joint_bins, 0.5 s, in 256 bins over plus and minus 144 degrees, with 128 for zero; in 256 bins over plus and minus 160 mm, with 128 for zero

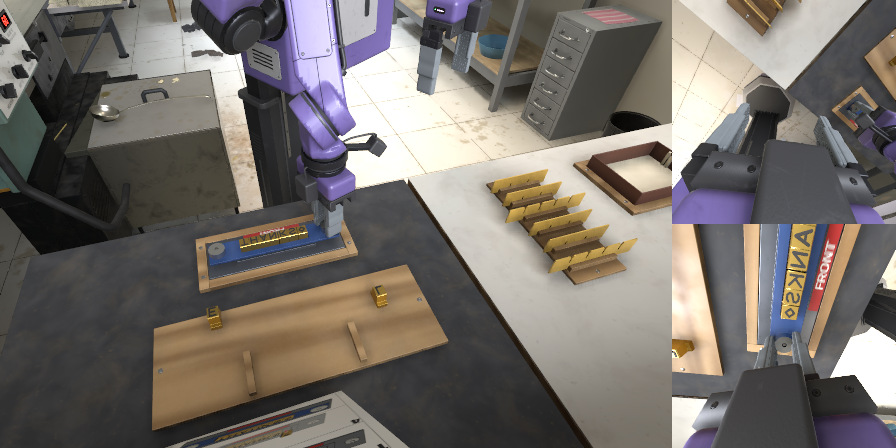R joints 154 -2 -16 131 29 -30 77, 375 -323 37, 0 0 -100, -98 20 0, 24. L joints 130 3 73 85 102 98 -137, 416 -82 231, 0 0 -100, 0 -100 0, 94. Torso joints 691. Base. Camera 720 -665 526, -48 51 -71, 73 68 -1

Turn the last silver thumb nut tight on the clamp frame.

128 129 128 128 126 128 125 33 128 128 128 128 128 128 128 255 128 128 128 128
